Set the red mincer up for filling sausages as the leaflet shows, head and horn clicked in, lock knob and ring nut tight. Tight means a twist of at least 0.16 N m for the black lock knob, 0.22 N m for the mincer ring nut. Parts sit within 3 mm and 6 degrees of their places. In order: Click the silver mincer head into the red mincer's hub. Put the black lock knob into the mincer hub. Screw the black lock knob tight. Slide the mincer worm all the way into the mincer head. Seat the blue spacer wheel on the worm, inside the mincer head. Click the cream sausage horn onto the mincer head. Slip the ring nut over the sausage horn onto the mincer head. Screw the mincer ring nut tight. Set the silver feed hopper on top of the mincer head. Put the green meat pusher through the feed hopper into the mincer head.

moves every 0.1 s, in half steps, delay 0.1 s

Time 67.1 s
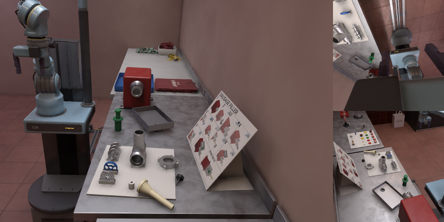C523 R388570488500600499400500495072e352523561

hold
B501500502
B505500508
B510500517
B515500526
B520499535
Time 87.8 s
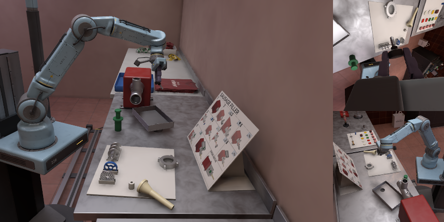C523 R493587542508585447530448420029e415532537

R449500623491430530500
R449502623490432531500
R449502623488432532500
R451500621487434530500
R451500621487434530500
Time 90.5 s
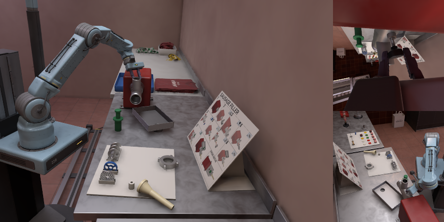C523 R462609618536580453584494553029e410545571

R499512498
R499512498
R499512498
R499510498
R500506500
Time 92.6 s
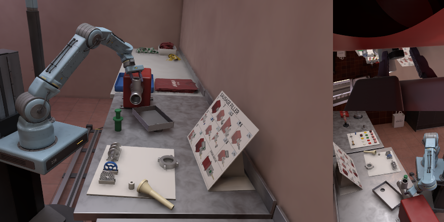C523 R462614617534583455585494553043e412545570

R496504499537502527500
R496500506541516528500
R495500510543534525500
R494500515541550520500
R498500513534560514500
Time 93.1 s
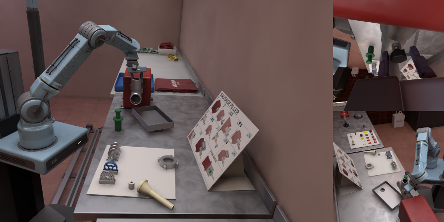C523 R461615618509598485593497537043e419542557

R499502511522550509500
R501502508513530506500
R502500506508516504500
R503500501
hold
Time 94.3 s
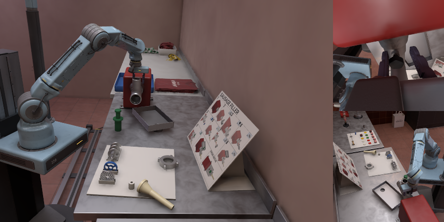C523 R463615626499600500600501504043e424546557

R545498491
R536500475
R522500461
R508500451
R486498458
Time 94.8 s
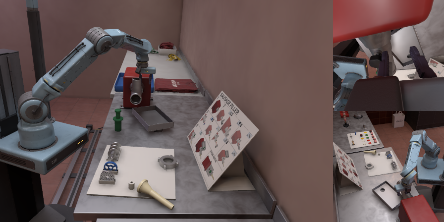C523 R471615619500600500600500504043e426546553

R473500471
R457500487
R453498504
R464498525
R475498545
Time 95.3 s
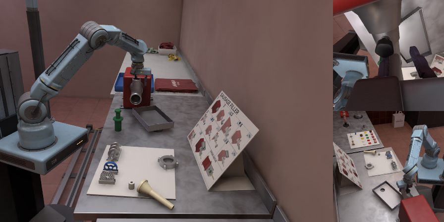C523 R464615614500600499600500503043e422541549

R489498561
R513498563
R534498531
R546498510
R546500493
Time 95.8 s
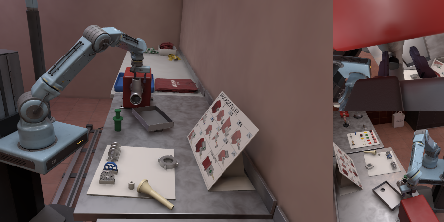C523 R466615626499600500600501504043e424547558

R536500477
R524500460
R508500451
R486498460
R471500472
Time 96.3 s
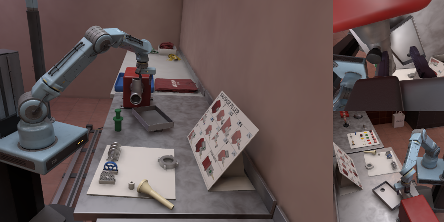C523 R471615617500600500600500504043e425545552

R457500487
R453500506
R465500527e494498506
R475498545
R489498561
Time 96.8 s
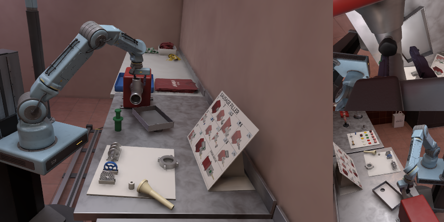C523 R463615615499600498600501503043e422541549

R515498561
R534500531
R546500512
R546500493
R538500476
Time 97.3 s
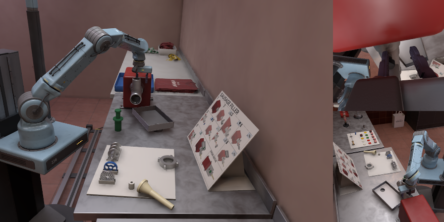C523 R468615626499600500600501504043e426548557

R531500460
R518500449
R492498452
R468500462
R453500480
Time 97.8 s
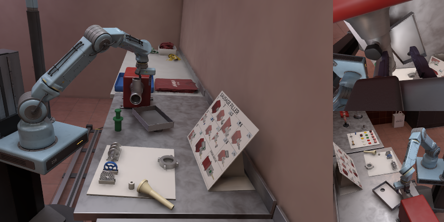C523 R470615615500600500600500504043e426545551

R452500502
R463500528
R476500540500494500500
R490500525500462500500
R499500498500430500500
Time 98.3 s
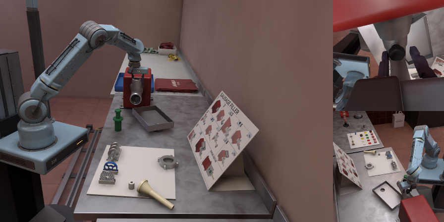C523 R460615619500600500599500510043e421541551

R508498487501416502500
R510500492501418502500
R509502497502450499500
R506500498502482499483
R503500501500498500500
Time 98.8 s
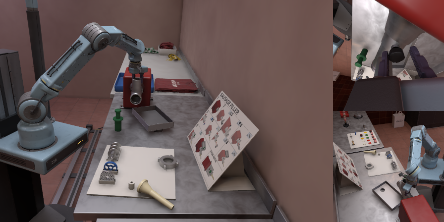C523 R462615617500600500575500566043e425542548

hold
R503500501
hold
R503500501500500500494
hold
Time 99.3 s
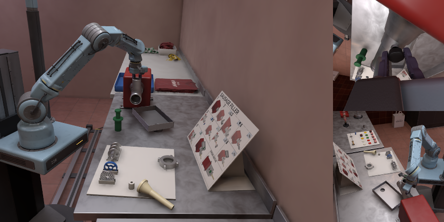C523 R462615617500600500575500566030e425543548

hold
R499500504500540500500
R497500510500582500500
R498500511499596498500
R500500513499592498500
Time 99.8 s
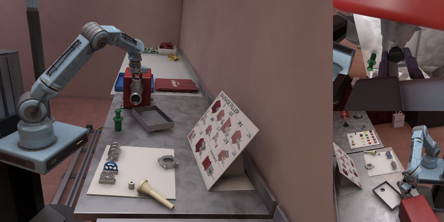C523 R461615619500600500594500533030e423542549

R501500510499582498500
R503500509499566498500
R505500507499558498500
R505500507499556498500
R505498507499556498500e497502510
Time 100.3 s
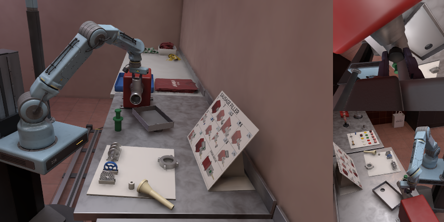C523 R461615621500600500593500462030e419541555

R506498506499556498500
R506498506499556498500
R508498506499556498500
R508498506497556499500
R508498506497556499500
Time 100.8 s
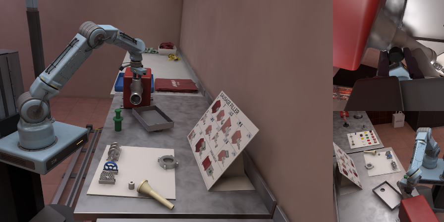C523 R462615623499600501566501425030e419542557

R510498503499556498500
R510498503499554498500
R510498503497556499500
R509498501497556499500
R511498501497556497500
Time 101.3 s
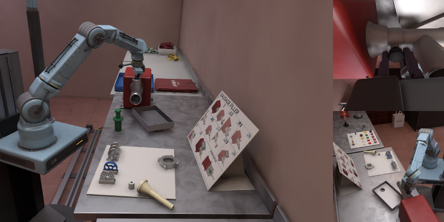C523 R464615624499600501514501401030e417542561

R511498501497556497500
R510498499497556499500
R510498499497556499500
R509498497497556499500
R509498497497554499500
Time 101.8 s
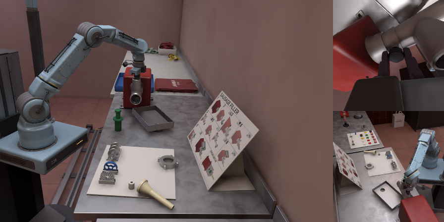C523 R466615624500600501468501405030e415543563

R508498497498542501500
R498500501500480500500
hold
hold
hold
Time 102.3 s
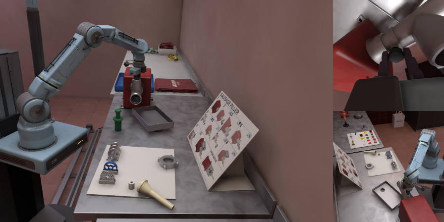C523 R466615623500600501462501408030e415543563

hold
R500500500500504500500
R502500499500510500500
R502500499500516500500
R502500499500516500500
R502500499500510500500
hold
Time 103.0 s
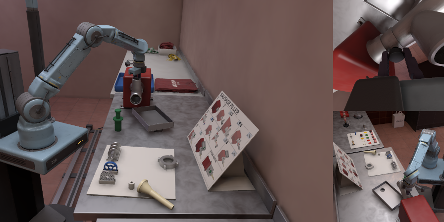C523 R466615623500600501454501411030e414543564

hold
R500500500500502500511
hold
hold
hold
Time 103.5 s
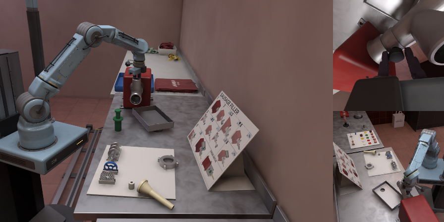C523 R466615623500600501453501412041e414543564

hold
hold
R501478502
R503454501
R499428490502496499500
R496420470502486499500
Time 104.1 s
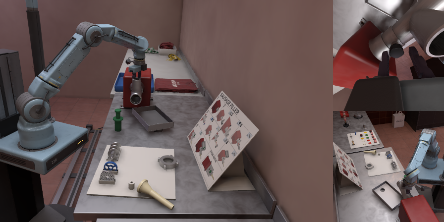C523 R467610623500600501452501412041e414542564

R492432427504470499500
R487456390506456500500
R485478370506448498500
R483498371505448496489
R484522374505448496500
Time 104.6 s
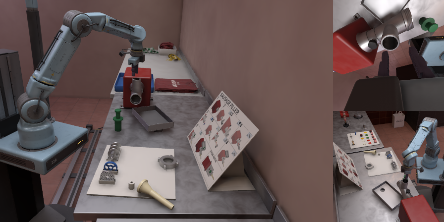C523 R463596598501600505487506401041e402525540

R486538374504448494500
R486548380504448492500
R483554379506448492500
R483554379506450492500
R485554383504450492500
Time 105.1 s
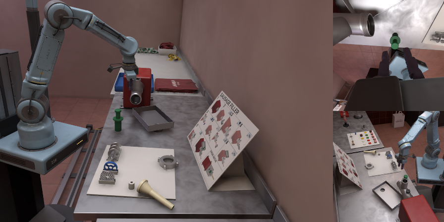C523 R459608564504599512536510407030e392519523

R485554384504450492500
R485552384504450492500
R485552384504450492500
R485552384506450492500
R487552388506452492500
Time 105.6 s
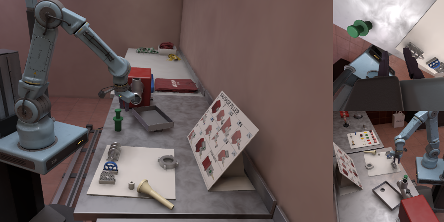C523 R455621535504598517572509431030e391519515

R485550389503452490500
R483554383503448490500
R484554381506448492500
R484554387506450492500
R484554393504452492500
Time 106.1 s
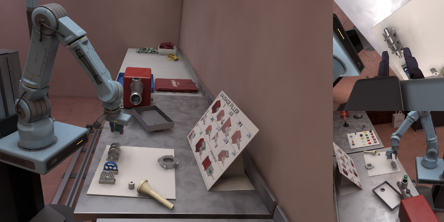C523 R450637500502597524597504476030e399525491

R489550425502466495500
R496544470501484496500
R499528496499494498500
R500512500
hold
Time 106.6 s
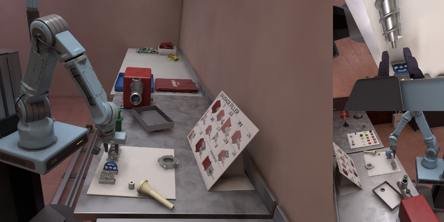C523 R448648487500596526600500498030e404531480

hold
hold
R504516505500500500495
R507530508
R508536510498500501500
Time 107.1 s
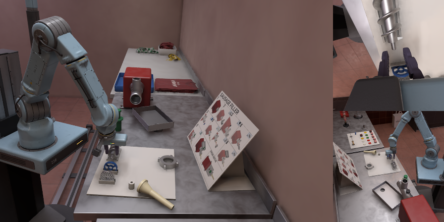C523 R449652487500597526600500498025e406533479

R506534511
R507530508
R506524504
R503514503
hold
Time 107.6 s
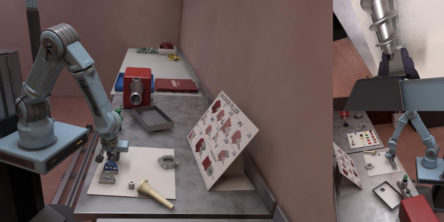C523 R450659489500597525600500498025e412537477

hold
R503500501499500498475
hold
R501500502
hold
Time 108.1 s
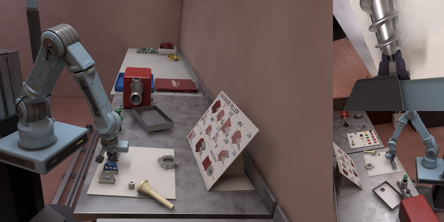C523 R450659489501597525600500498012e412537477

hold
hold
hold
hold
R500480500
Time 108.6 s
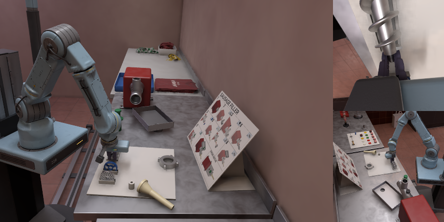C523 R451659490501597525600500498011e412537477

R502458506
R509446531
R516444558
R522450588501496502500
R526456605
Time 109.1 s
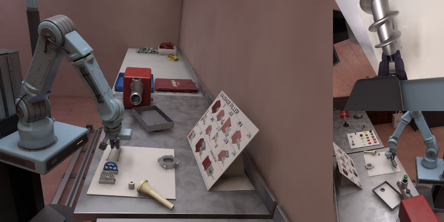C523 R453647499501597525600500498011e407531485

R530460610502496499500
R528460611502496499500e503486564
R527462609502496499500
R527462609502496499500
R527460609502496499500
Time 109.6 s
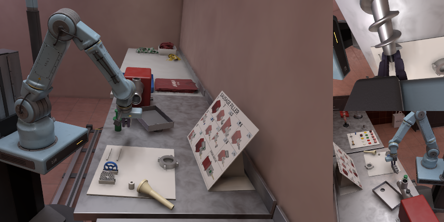C523 R461637529500597525600500502011e408526503

R526462607500496500500
R519472599
R509482588502498499500
R503492564
R500498542
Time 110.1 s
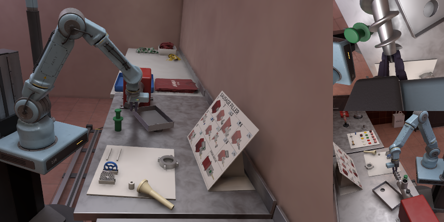C523 R466629558499597525600500505011e411527517

R499498522
R499498509
hold
hold
R501500515503500501500
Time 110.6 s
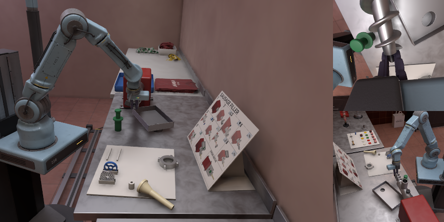C523 R466629561499597525600500505011e411527518

R501502527504502501500
R500502538
R499500540
R499498551502500499500
R497498558
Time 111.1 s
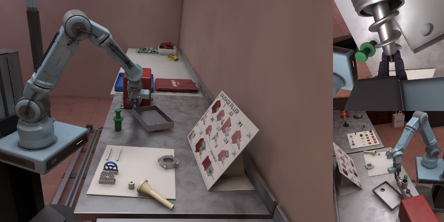C523 R466630570499596527600500504011e413528521

R497498558
R497498554
R498498543
R498498532
R500500517
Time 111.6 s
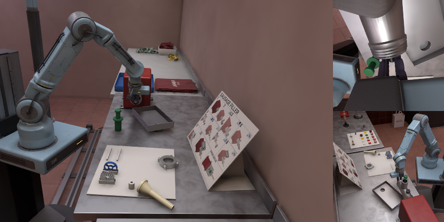C523 R465629584499596527600500504011e416530529

hold
hold
hold
R500498500500500500511
hold
hold
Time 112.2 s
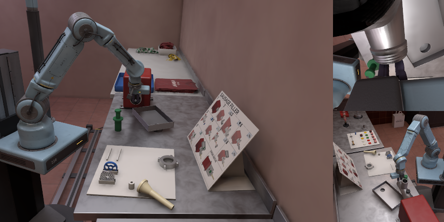C523 R465629585499596527600500504015e416531530

hold
hold
hold
R500500477
R503502459
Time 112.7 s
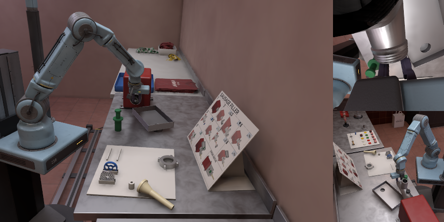C523 R465629584499596527600500504022e415530529

R513502470
R522500501
R515500520
R504500524
R498500520
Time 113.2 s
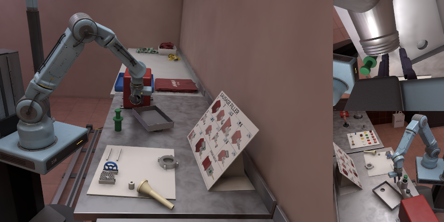C523 R468629582499596527600500504022e417531528

hold
hold
R499500479
R498502452500500500540
R493506418497500499540e479484469
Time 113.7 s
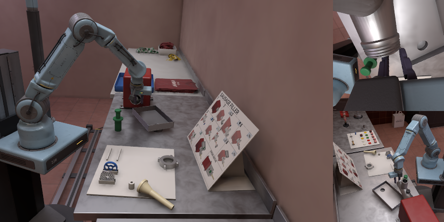C523 R468630579499596527600500504022e417531526

R485510395494502500540
R476510381492502501539
R474512376492502501500
R474514376492502501500
R476514375490502501500
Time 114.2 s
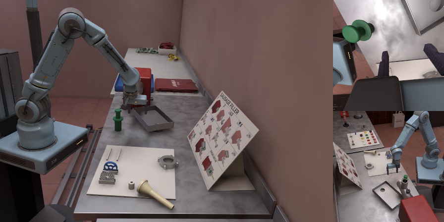C523 R463632550500598521600500502070e410526517

R475514373490502501500
R474514376491502499500
R473516374489502499500
R473514374490502501500
R476514375492502501500
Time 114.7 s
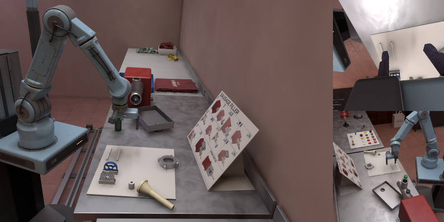C523 R455637515500599512600500500070e403524506

R476514375491502499500
R475514373489502499500
R474514376490502501500
R477516383492502501500
R479518395492502501500
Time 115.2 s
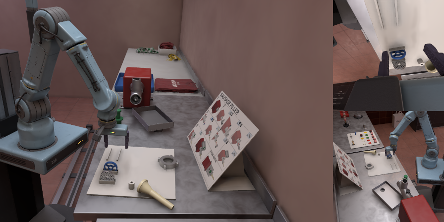C523 R447641477500600503600500498070e400525491

R487524431494502500500
R495530472
R500522494e518510498
R499510498e512504504
Re505500502
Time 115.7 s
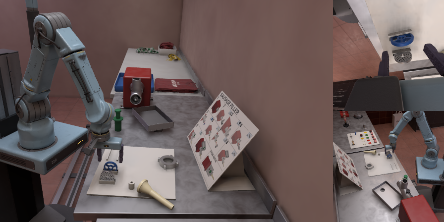C523 R445647467500600501600500497070e403528486

hold
hold
hold
R503516501498500501497
R506532500
R508538499
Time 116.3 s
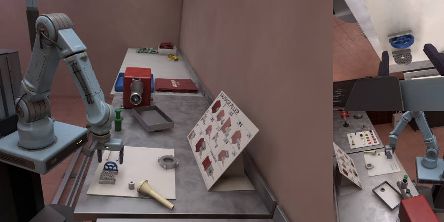C523 R446649468500600500600500497068e405529486

R506536500497500499500
R504532501
R504526501
R502514499
hold
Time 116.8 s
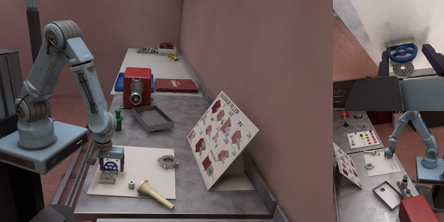C523 R447657468500600499600500497067e412534484

R502502499500500500460
R502502499500500500460
R502502499500500500460
R502500499500500500460
R502500499500500500490
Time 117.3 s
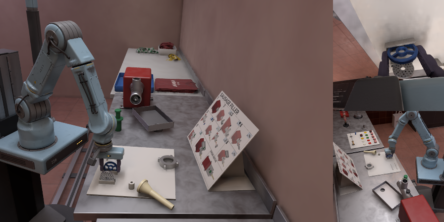C523 R447658468500600499600500497053e413534483

R502500499500500500490
R500500500500500500490
hold
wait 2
R501478502
R503456509
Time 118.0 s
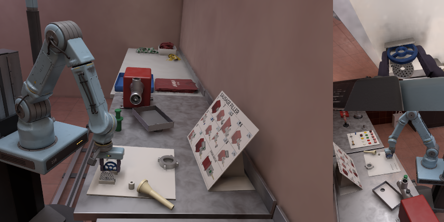C523 R447658468500600499600500497052e413534483

R506452547
R511460587500498500500
R516466613
R517472623500498500500
R516474626502496499500
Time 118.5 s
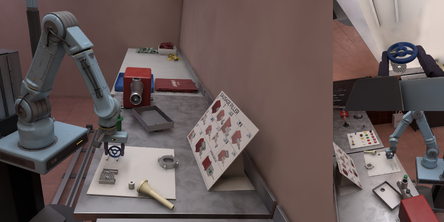C523 R450646484500600499600500498052e407527496

R515474624
R516474626500498500500
R517474623
R516474626500496500500
R516474626
